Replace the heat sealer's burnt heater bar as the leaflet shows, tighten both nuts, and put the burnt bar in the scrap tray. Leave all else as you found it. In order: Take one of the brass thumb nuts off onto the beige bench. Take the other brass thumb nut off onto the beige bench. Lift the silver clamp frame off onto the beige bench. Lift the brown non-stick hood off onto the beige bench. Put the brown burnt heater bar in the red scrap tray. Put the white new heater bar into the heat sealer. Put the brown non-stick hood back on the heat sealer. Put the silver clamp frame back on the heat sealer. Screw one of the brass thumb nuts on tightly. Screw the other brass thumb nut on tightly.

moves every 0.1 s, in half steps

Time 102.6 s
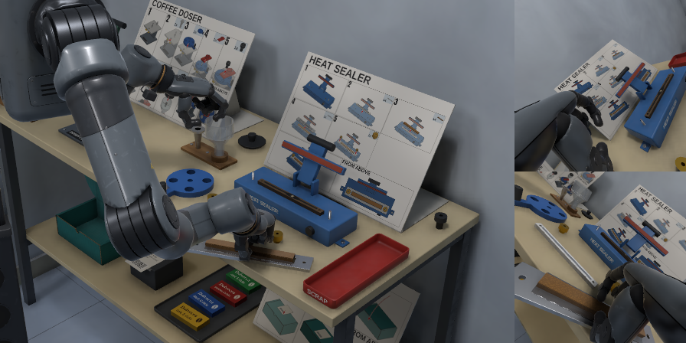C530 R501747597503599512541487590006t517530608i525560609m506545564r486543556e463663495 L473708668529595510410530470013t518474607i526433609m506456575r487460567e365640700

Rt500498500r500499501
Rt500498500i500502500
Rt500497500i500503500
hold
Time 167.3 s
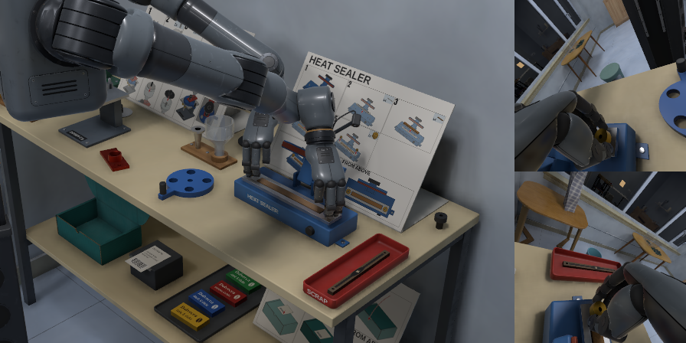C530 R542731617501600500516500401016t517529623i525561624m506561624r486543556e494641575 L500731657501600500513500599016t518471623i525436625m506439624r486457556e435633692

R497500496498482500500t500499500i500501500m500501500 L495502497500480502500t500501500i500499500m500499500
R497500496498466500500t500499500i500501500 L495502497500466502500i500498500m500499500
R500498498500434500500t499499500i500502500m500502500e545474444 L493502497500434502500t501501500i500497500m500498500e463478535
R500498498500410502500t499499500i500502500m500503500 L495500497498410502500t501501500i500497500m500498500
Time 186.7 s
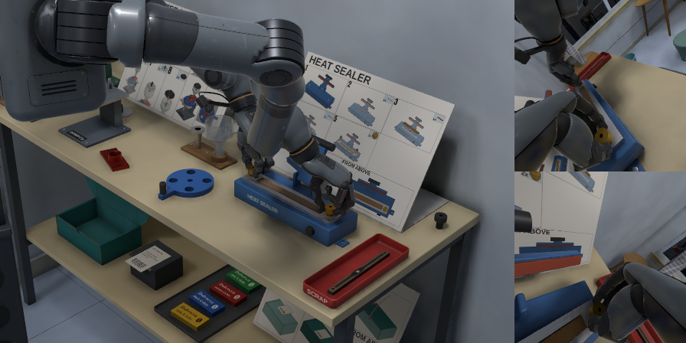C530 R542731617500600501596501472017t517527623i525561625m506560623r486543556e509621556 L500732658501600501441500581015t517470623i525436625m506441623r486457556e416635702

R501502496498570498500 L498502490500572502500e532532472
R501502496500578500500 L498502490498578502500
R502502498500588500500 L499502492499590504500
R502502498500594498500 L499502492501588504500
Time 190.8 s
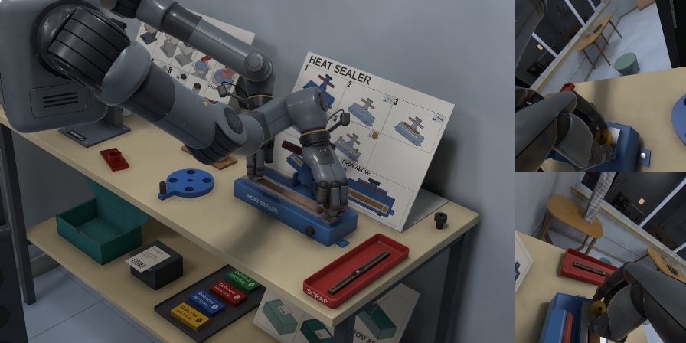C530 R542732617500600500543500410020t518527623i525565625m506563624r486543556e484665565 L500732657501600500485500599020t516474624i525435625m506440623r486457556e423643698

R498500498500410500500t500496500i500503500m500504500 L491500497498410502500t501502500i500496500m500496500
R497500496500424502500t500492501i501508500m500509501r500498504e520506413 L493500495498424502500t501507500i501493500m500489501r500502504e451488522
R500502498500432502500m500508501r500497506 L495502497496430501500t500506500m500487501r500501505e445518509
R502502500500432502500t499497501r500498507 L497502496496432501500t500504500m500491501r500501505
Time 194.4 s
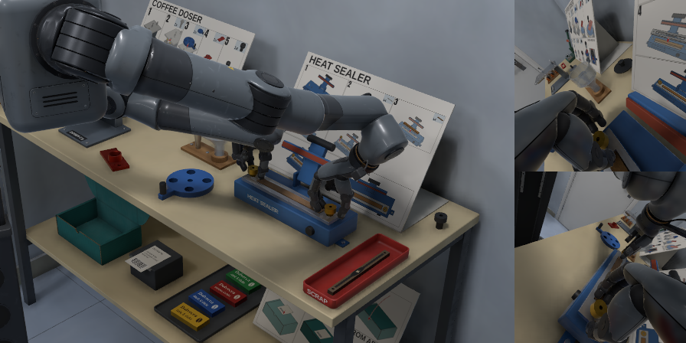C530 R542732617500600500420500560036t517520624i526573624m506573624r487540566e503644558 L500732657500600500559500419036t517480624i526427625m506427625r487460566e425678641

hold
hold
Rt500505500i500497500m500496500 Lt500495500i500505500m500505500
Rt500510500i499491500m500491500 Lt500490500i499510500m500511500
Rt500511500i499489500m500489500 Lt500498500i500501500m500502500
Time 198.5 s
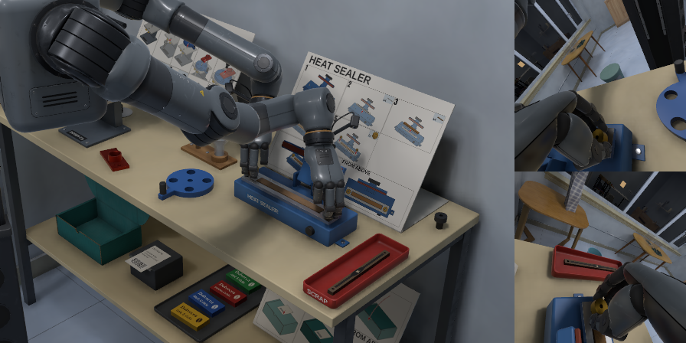C530 R542732617501600500516500401016t516532623i525565625m506563624r486543556e481660577 L499732658500600500513501599015t517469623i525439623m506435624r486457556e429643694

hold
R504496499500496502500t503512496i499493498m500496498 L508498497500498500500t499490497i500503500m500507498
R504496497500492502500t501503500i500498500m500499500 L508498497500492500500t500498500i500501500m500502500
R504496497498482502500t500499500i500501500m500501500 L508498497500482498500t500501500i500499500m500499500
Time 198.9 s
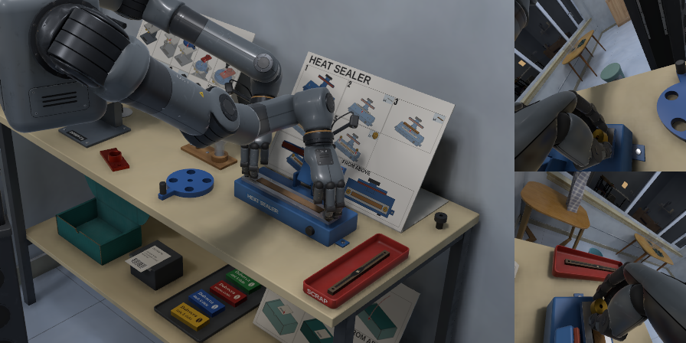C530 R542732617500600500519500402017t516531623i525566625m506563624r486543556e481661576 L499732658499600500511500599016t517469623i525438624m506434624r486457556e429643694

R506498497498466502500t500499500i500501500m500502500 L508500497500466498500t500501500
R504502497498434502500t500499500i500502500m500502500 L506502499500434500500t499501499i500498499m500498499
R502502498500410502500t500499500i500503500m500502500e512548390 L502502500500408500500t499501500i500498500m500497500e436480541
R497502496498412502500t501494500i501507500m500507500r500499503 L498500498500412500500t499506500i501494500m500494500r500501502
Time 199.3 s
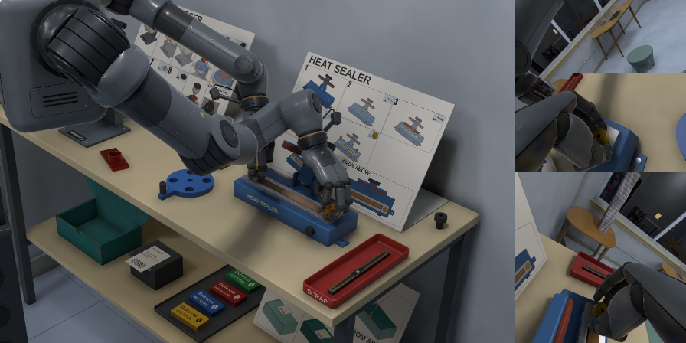C530 R543732617500600500552500415023t516527624i525567625m506566624r486543556e482668561 L500733658499600500475499597021t517472623i525435623m506433623r486457556e420641700

R495504495498424502500t501492499r500499505 L497498496498426498500t500508501i501492501r500502506e453486524
R497504496498432502500t500493499i500503500r500500506 L497500496498434498500t500506500i501493501m500497501r500503506e447514511
R498504498498434502500t500497500r500499505 L497500496498436498500t500503500i500497501r500502507
R498502500500434502500r500499505 L497498496498436498500
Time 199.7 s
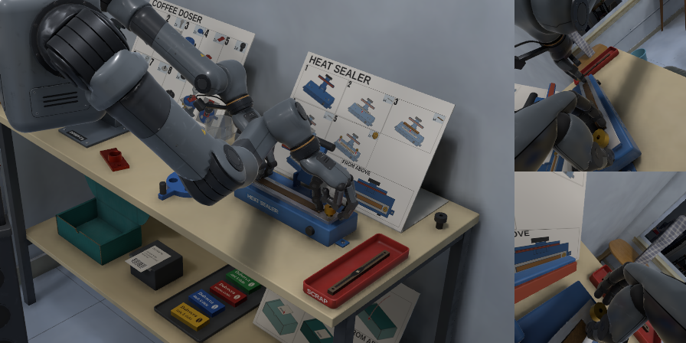C530 R543732617500600499593499462037t517519623i526573625m506572624r487542562e485670544 L500733657499600500423500564035t517479623i526427624m506427625r487460563e409642703

R498500498500434502500t500501500r500499504 L497500496500434500500r500500503
R500500498500428502500r500499503e523478429 L500502498500426500500r500500502
R502502498500412502500t500501500 L502502500500410500500
R502502498500398502500 L502500502502396500500
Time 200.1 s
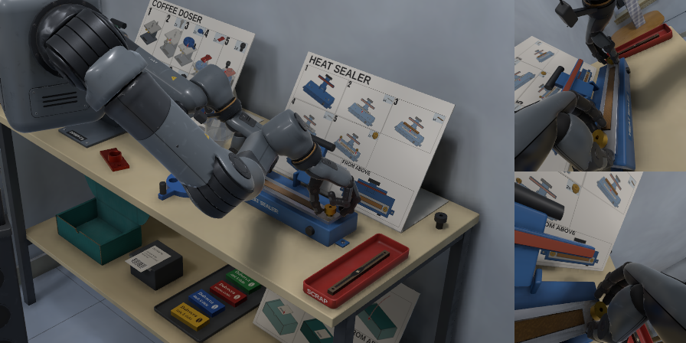C530 R543732617500600499598500519036t517520623i526573625m506573624r487540566e489666528 L499733656499600498401499512035t517479623i526427625m506427625r487460566e395661695

R501500496500390502500e540436436 L500500502502388500500e479598400
R502498498500394502500 L499502504502392500500
R502500500501410504500 L499502504502406502500
R502500502501422504500 L498502502502418502500e534542425
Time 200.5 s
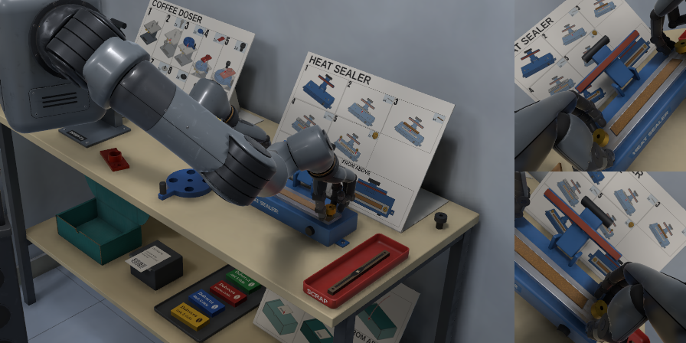C530 R542732617500600499557501582036t517520623i526573625m506573624r487540567e498652519 L499732656501600498421500439035t517479623i526427625m506427625r487460567e394678674

R504498499500432502500e553410526 L498502502502428502500
R506496497500442502500e545420537 L498502502500438502500
R508498497500450502500e526452536 L498502502501448504500
R502498502500452502500e514480534 L498502500501450504500
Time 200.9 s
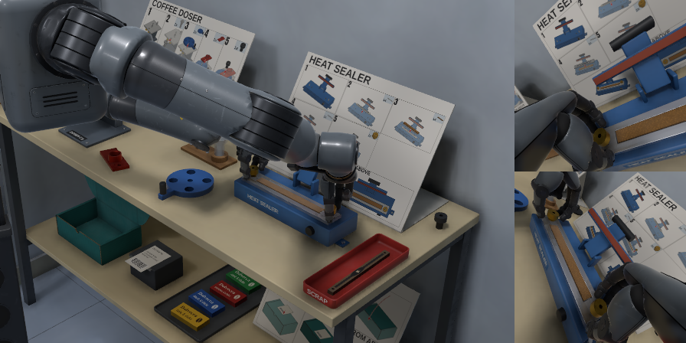C530 R543732617500600500514500599036t517520623i526573625m506573624r487540567e507637525 L499732657501600499457499410035t517479623i526427625m506427625r487460567e401683662

R499496504498450502500e500512526 L500500500500450502500e538504463
R499496504498438500500e487546531 L500500500500438502500
R498500502498424502500 L500500502500424502500
R500500500500418502500 L502500500500420502500
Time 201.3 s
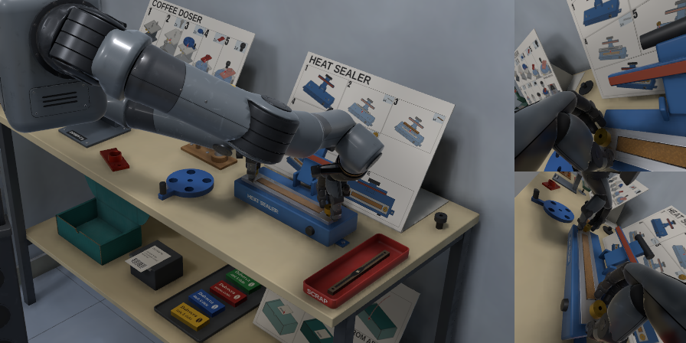C530 R543732617501600499469501595036t517520623i526573625m506573624r487540567e505643533 L499732657501600499503499400035t517479623i526427625m506427625r487460567e411683651

R500498500500416502500 L502500502498418502500m500499500e566484448
R498500502498420502500 L502500502498420500500e565476467
R497498505498436500500 L500500502500436500500e553478465
R496496503498468500500 L498500502500470502500
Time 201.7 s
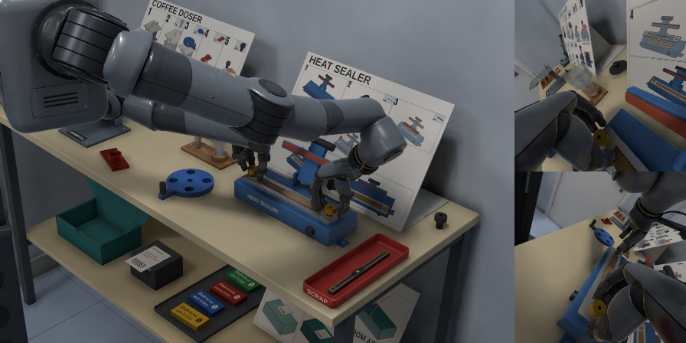C530 R542732618500600501426499567036t517520623i526573625m506573624r487540567e503644555 L500732657501600499552499415036t517479623i526427625m506427625r487460567e424679642

hold
hold
L500498498500500500500
L500500500
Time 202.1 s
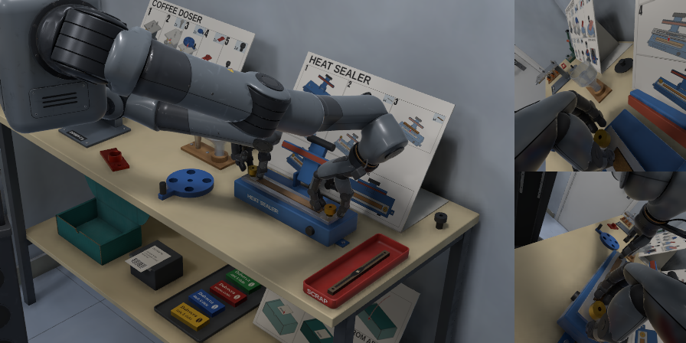C530 R542731617500600500420499560036t517520623i526573625m506573624r487540567e503644557 L499732656500600500559500419036t517479623i526427625m506427625r487460567e425679641

Rt500502500i500497500m500498500 Lt500498500i500502500m500503500
R500500500t500508500i499492500m500493500 Lt500493500i499508500m500508500
Rt500509500i499491500m500491500 Lt500489500i499511500m500512500
Rt500505499i500497499m500498499r500500499 Lt500498500i500501500m500501500
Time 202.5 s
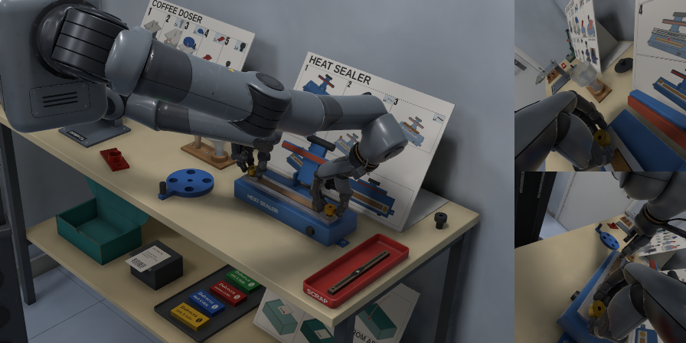C530 R542732618500600500420500560024t517526624i525566625m506567624r487540567e503644558 L499732657500600499559500419023t517474623i525434625m506434625r487460567e425679641

Rt501511497i500496498m500496498r500500497 Lt501492498i500503499m500503498r500500498
Rt502516495i500494498m500495498 Lt501485496i500506498m500505497r500500497
R498500502500502500500t501509497i500497499m500497499r500500497 L500500500500504500500t502481494i499509497m500509496r500500497
R498498502500526500500t502509498i500496499m500499500r500500497 L498498500502528500500r500500497e478508528
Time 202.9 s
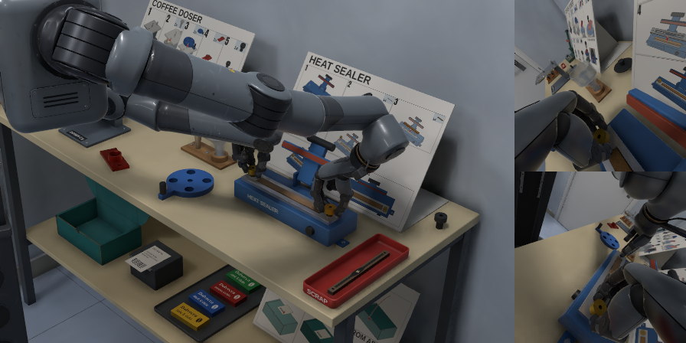C530 R543732617500600500421500561018t516530622i525565624m506563623r487540564e503644557 L499732656500600499558500418017t517470623i525436624m506436623r487460564e425679641

R496498501500556498500t502511497i500495498m500498499r500500497 L498498500502556500500t502482494i499509497m500508497r500500497
R496498499500574498500t502512497i500494499r500500497 L496500499500572500500r500500497e445518558
R498498498500582500500m500497499r500500497 L496498499500582500500r500500497
R498500500502586500500t503514496i499492498m500496499 L496500499500588500500t502483495r500500497
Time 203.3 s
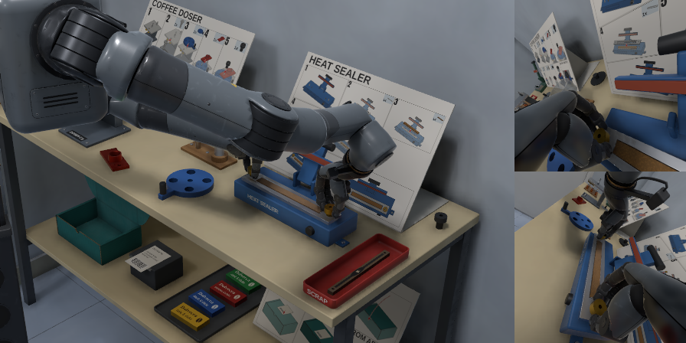C530 R543732617500600498460502592017t516530622i525565624m506563623r487540560e505644536 L499732656500600500511500401017t517469623i525436624m506436623r487460560e414682653

R498500500502580500500t503516496i499491498m500495499r500501498 L496500499500580498500
R498500500502570500500t503517495i499491497m500495498 L496500499500570498500
R498500500502564500500t503518495i499490497m500494498r500501499e486510456 L496500499500566500500t501483495r500499499
R498500502502564498500i499489497m500494498r500501499 L498500498500566500500
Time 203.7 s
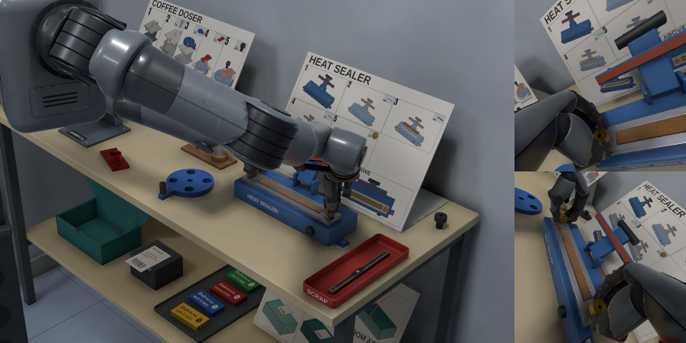C530 R543731617499600499514501599016t516530623i525564624m506562623r487541558e504642523 L499733657500600500457500410017t518469623i525435624m506436623r487460558e403681666

R498500502502566498500r500501499 L498500498500566500500
R499500504502568498500 L498500498500568498500r500499499
R499502504502578498500 L498500500500578498500
R501502504500592498500 L498500498500592500500
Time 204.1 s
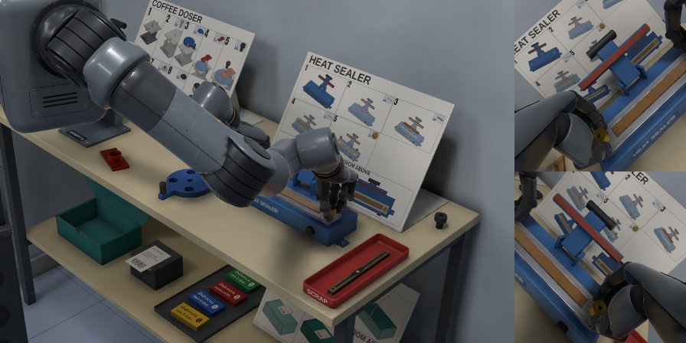C530 R543731617499600499555501583016t515530623i525563624m506561623r487542557e495656519 L499733657500600500422500437017t517469623i525435624m506435624r487458557e395675679

R501502504500602498500t505520494r500501500 L500500498500602500500e486430586
R503502504499606496500 L500502498498604498500
R503502504499600496500e464550573 L500502498498598498500
R504502501500590498500 L500502498498590500500
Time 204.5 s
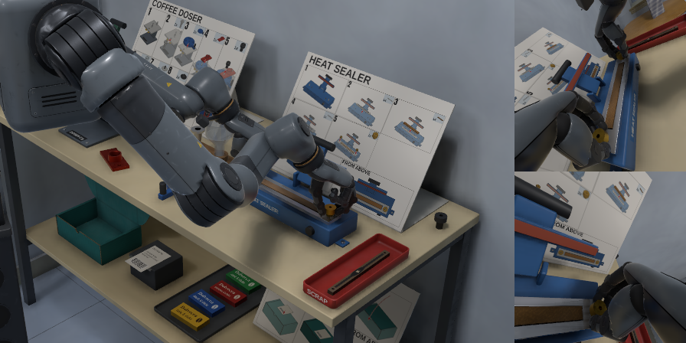C530 R542732616499600500599501514016t515529623i525563624m506561623r486543557e484670530 L499733657500600501401500517016t516468623i525436624m506435624r487458557e397659696

R504502501498584498500 L502502498498582500500
R504502501498572498500 L502502500498568500500
R504502501498560498500 L502502500498558500500
R504502501498556498500e495494566 L502502502500554502500
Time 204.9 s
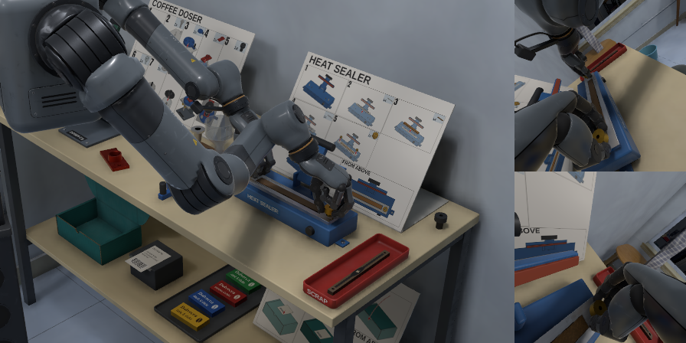C530 R542732616500600501592501461016t515529623i525563624m506561623r486543557e480674545 L499733657501600500424501565016t516469623i525437624m506435624r487458557e412638704

R504502501498558498500e503486564 L502502502502554502500t503484495i499506498r500499499e549474492
R504502501498564500500 L504502501502564502500t503483494i499507498m500509497e523528482
R504502501498572500500 L504502501500572502500r500499500
R504500501498580500500t506520494i499491498 L504502501498580502500
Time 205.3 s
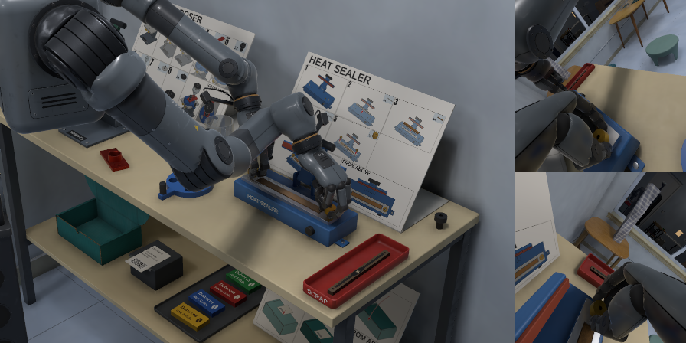C530 R542732617500600501563501423016t515530623i525563624m506561623r486543557e479671560 L499732658501600501462500593016t518469623i525436624m506436624r486457556e420639701

R504502501498590500500e502436609 L506502499500592502500
R504502499498580500500 L506502497500580502500
R504500499498544500500e507452556 L504502497498544502500
R504500499498512500500 L504500497
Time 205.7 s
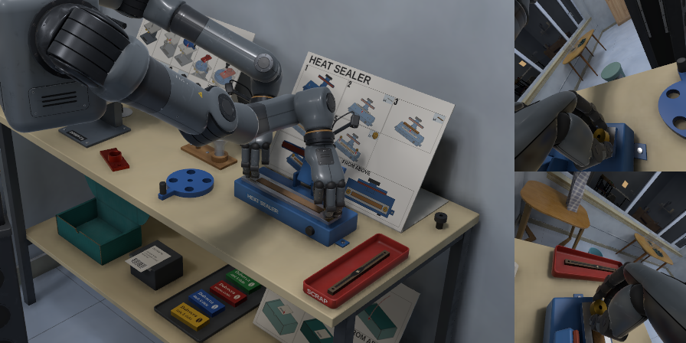C530 R542732617500600501518501402016t515531623i525564625m506562623r486543557e480660577 L499732658501600500512500599016t519469623i525436624m506437624r486457557e430642694

R504500497
hold
Lt499483494
Rt503510497i499494498m500496498 L504500497500498500500t500490497i500504499m500504498
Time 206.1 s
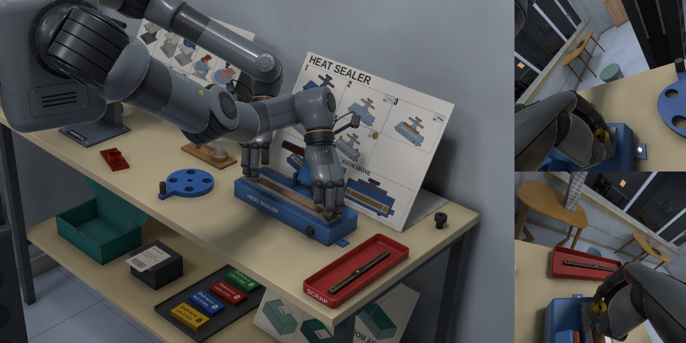C530 R542732617500600500516500401016t516531623i525564625m506562623r486543557e481659578 L499732658500600499514501599016t518469623i525436624m506436624r486457557e430642693

R504500499498496500500t500501500i500499500m500499500 L504502497500496500500t500499500i500501500m500501500
R504500499500488500500t500499500i500501500m500501500e509510478 L504502497500488500500t500501500i500499500m500499500
R504500499500476502500t500499500i500501500m500502500 L502500498500476502500t500501500i500498500m500498500
R504502497498454502500t501498500i500502500m500502500 L502502498500454502500t500501500i500498500m500498500
